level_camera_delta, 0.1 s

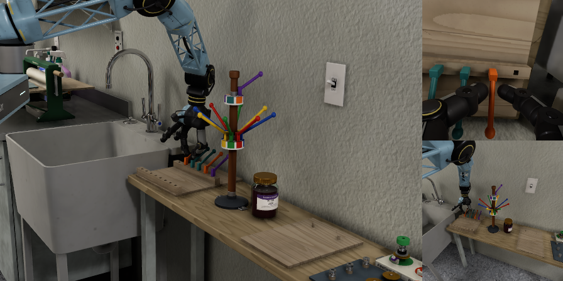R -64 540 1898, -11 99 6, -64 -11 76, 11, tips 0 -18 175, 30 124 157, 0 17 178, -30 125 157. Camera 612, 0 25 97, 100 -1 0

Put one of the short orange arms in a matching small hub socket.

R500501500500500500498t500502501i500500501m500497500r500500501
